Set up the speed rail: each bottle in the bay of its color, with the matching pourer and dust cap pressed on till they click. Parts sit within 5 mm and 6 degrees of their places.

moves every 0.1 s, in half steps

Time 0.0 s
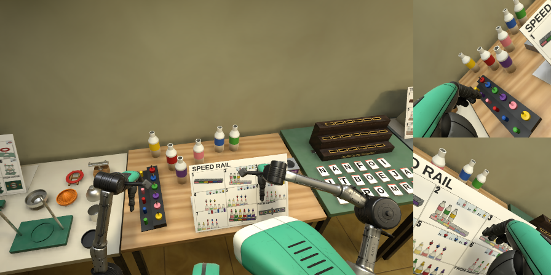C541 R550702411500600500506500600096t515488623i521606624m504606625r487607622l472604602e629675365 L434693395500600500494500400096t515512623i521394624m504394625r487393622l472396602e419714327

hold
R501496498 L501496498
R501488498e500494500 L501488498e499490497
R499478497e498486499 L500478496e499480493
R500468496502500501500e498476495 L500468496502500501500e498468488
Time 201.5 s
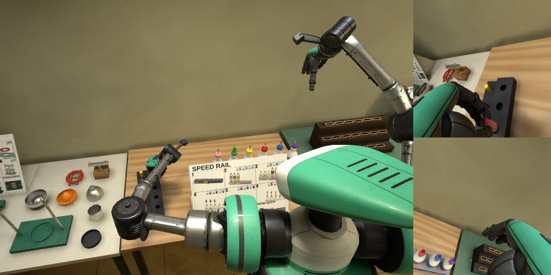C541 R586610455501600499510501600096t515488623i521606624m504606625r487607622l472604602e640612392 L446726452499600500581501442006t515463624i524441625m506443625r490458556l479459551e443666355

L591452520500518500500t501486495i498508497m500508497r499499499
L592456519500518500500t501484494m500508496
L593454521500518500500t501486495
L593454521498518499500t501489496i499506498m499506497
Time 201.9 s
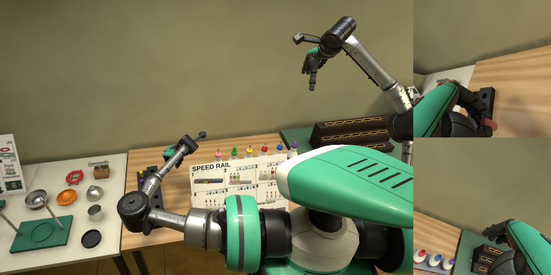C541 R586610455501600499510501600096t515488623i521606624m504606625r487607622l472604602e640611391 L465717457499600500573501431006t515463624i524441625m506443625r490457556l478458551e445669361

L593454521498518499500
L594456519500518500500
L594458519500518500500t501488496e527506553
L593456521500518500500
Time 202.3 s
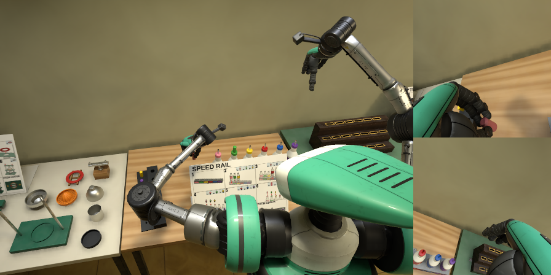C541 R586610455501600499510501600096t515488623i521606624m504606625r487607622l472604602e640612391 L485707462499600500563501422006t515463624i524441625m506444625r490457556l478458551e450671372

L593456521500518500500t501487496i498507498
L593460521501518498500t501488497i498506498
L590464520501518498500
L580472518500516500500t501488496
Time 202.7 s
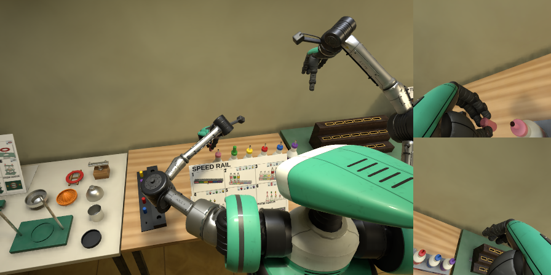C541 R586610455501600499510501600096t515488623i521606624m504606625r487607622l472604602e640611391 L504699467500600500552500415006t515463624i523441625m505443625r490457556l478458551e458673385

L558488512500514500500
L534504506500510500500
L514508502
hold
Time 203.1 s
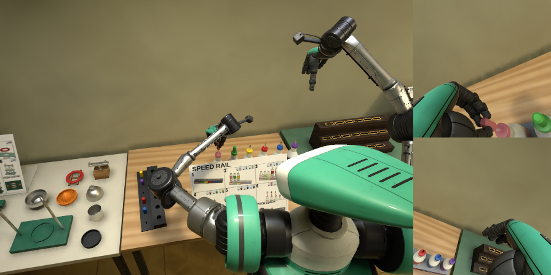C541 R586610455501600499510501600096t515488623i521606624m504606625r487607622l472604602e640612391 L511699469499600500547500412006t515463624i523440625m505443625r490457556l478458551e463673390

hold
hold
hold
L501502498504500500500
L500504496507500499500
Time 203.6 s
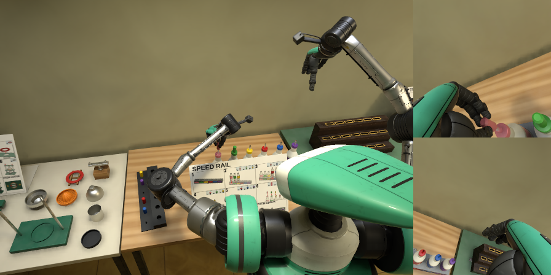C541 R586610455501600499510501600096t515488623i521606624m504606625r487607622l472604602e640612391 L511699469500600500547501412006t515463624i523440625m505443625r490457556l478458551e462674389

L500506496e491496492
L501506498
L500508500502500501500
L500510500
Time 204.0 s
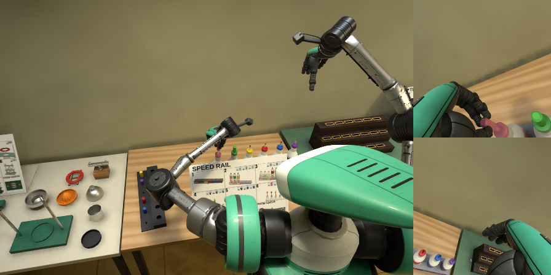C541 R586610455501600499510501600096t515488623i521606624m504606625r487607622l472604602e640612391 L511701468500600504547503412006t515463624i523440625m505443625r490457556l478458551e461673388

L500510500
L500510500
L500512500
L500512500
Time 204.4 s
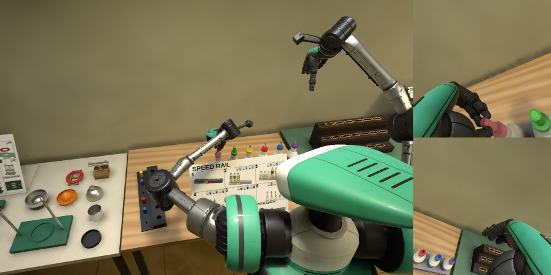C541 R586610455501600499510501600096t515488623i521606624m504606625r487607622l472604602e640612391 L511704469500600504547504412006t515463624i523440625m505443625r490457556l478458551e461674388

L500512500
L500510500
L500510500
L501510498t500489496i499508497m500505498
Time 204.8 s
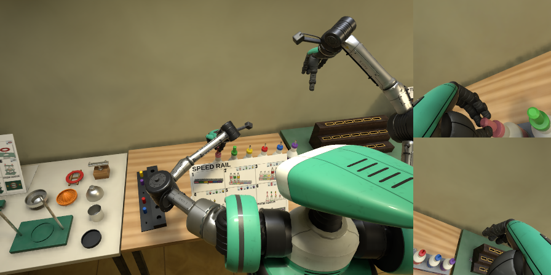C541 R586610455501600499510501600096t515488623i521606624m504606625r487607622l472604602e640612391 L511706469500600504547504412006t515463624i523440625m505443625r490457556l478458551e461675387

L501510498
L500510500
L500512500
L500514500t501486495m500506497
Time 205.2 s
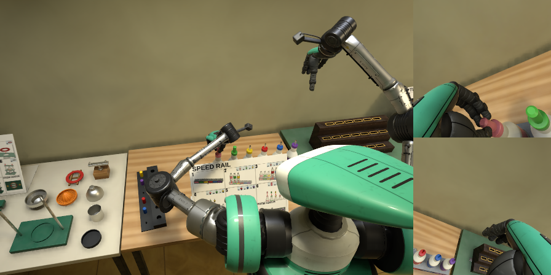C541 R587610455501600499510500600096t515488623i521606624m504606625r487607622l472604602e640611391 L511707469500600505547504412006t514464624i523442625m505444625r490457556l478458551e461676387

L498514499t502484494i499508497m500507497
Lt502482494i498509497
Lm500508497
hold
L501510498t502487496i499507498m500506498
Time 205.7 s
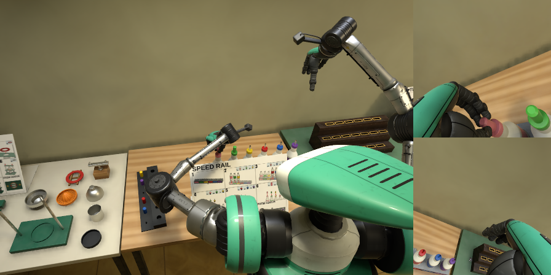C541 R587610455501600499510500600096t515488623i521606624m504606625r487607622l472604602e640612391 L511708469500600505547505412005t515463624i523441625m506443625r490457556l478458551e461676387

L500504500t500496499i500503499m500502499
L499498502500500500500t500501500i500500499m500499500
L499496502t500501500i500499500
L500494500t500501500i500498500m500498500
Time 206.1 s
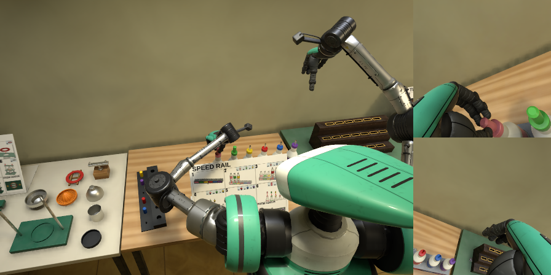C541 R586610455501600499510501600096t515488623i521606624m504606625r487607622l472604602e640612391 L511707469500600505548504412009t515465624i524440625m506442625r490457556l478458551e461676387

L501484498t500502500i500498500m500498500
L499472497t500506500i500494500m500493500r500501501l500501501
L489464500t500510499i500491500m500490499r500501502
L475462502500498500500t501508500i500493501m500492500r500502506l501502505
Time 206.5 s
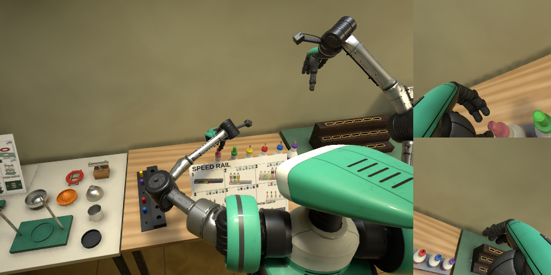C541 R587610455501600499510501600096t515488623i521606624m504606625r487607622l472604602e640611391 L509701469500600505548505412024t514472624i524432625m506434625r490458557l478459552e461674387

L447478505500496500500i500498500m501496500r500501504l501501504
L421498507498496499500t500501500i500501500
L403516508498496499500r500502503l500501504e460486452
L398524508498496499500r500502503
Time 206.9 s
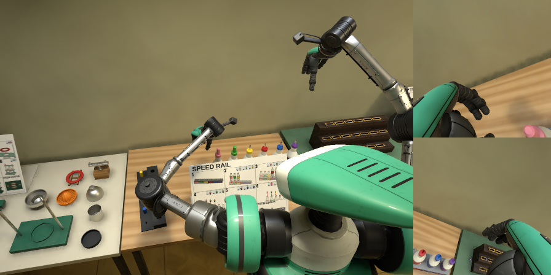C541 R586610455501600499510501600096t515488623i521606624m504606625r487607622l472604602e640612391 L492702470500600504550504414028t515475624i524432625m506432625r490461562l478461557e455672380

L396530507500496500500r500501503l501500503
L398534508500496500500
L398538508500496500500r500499501
L400540509500496500500r500499501l500500501
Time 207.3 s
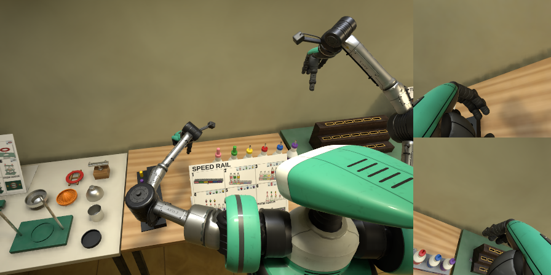C541 R586610455501600499510501600096t515488623i521606624m504606625r487607622l472604602e640612391 L470710471500600503552503415028t515475624i524432625m507432625r490460565l479461559e449671371

L401542507500496500500r500499501
L401542507500496500500
L401544507500496500500r500500501
L403544508500496500500
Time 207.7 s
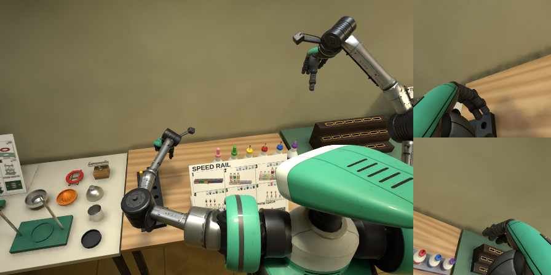C541 R586610455501600499510500600096t515488623i521606624m504606625r487607622l472604602e640612391 L452718472500600502554502416028t515475624i524432625m507432625r490460566l479461560e447671366

L405546508499496502500
L405548508499496502500
L405548508500496500500
L406550509500496500500e510510517
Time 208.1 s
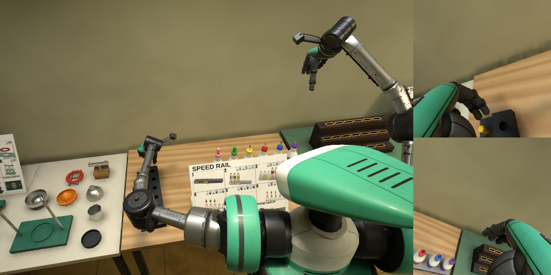C541 R586610455501600499510500600096t515488623i521606624m504606625r487607622l472604602e640612391 L428730473500600501557501418028t515475624i524432625m507432625r490460566l479461560e448673366

L413548510500496500500
L422544507
L443538506499498502500
L465528504
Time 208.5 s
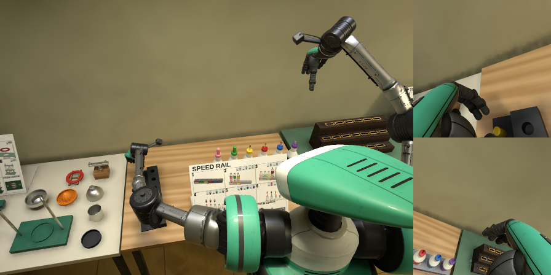C541 R586610455501600499510500600096t515488623i521606624m504606625r487607622l472604602e640612391 L414739473500600500558500419028t515475624i524432625m507432625r490460566l479461560e451676372

L486514502502498501500
hold
L502500501
hold
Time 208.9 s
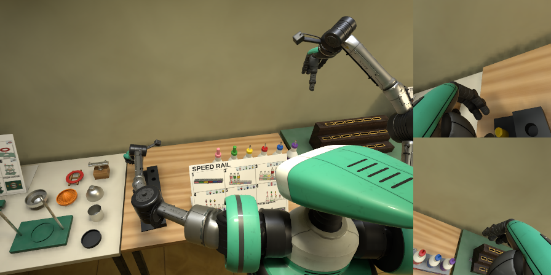C541 R586610455501600499510500600096t515488623i521606624m504606625r487607622l472604602e640612391 L413740473500600501559500419028t515475624i524432625m507432625r490460566l479461560e452677373

L502502501
L503512497499500502500
L505528493t500499500i500502500m500502500
L503542493t500497500i500504500m500504500
